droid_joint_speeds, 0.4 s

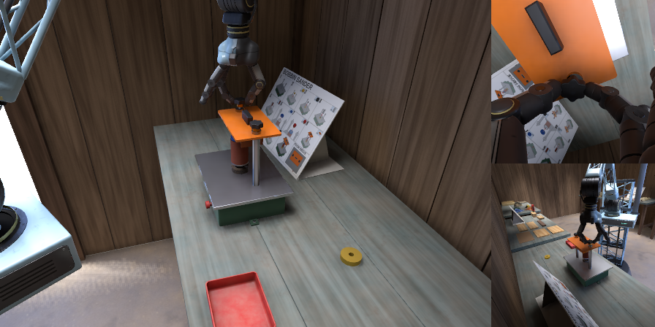R joints 6 31 14 91 -9 59 -110, 762 55 297, 1 -1 -100, -52 85 -1, 27, tips 0 -26 175, 30 104 172, 0 24 177, -30 104 172. Torso joints 469. Camera 56 -635 663, 62 59 -52, 68 -73 -1

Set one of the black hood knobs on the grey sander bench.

[0.19, 0.03, 0.26, -0.01, -0.14, 0.03, -1.03, 0.92, 0.000, 0.003, 0.001, 0.000, -0.004, 0.001, 0.000, 0.000, 0.000, 0.000, -0.004, 0.001, 0.000]
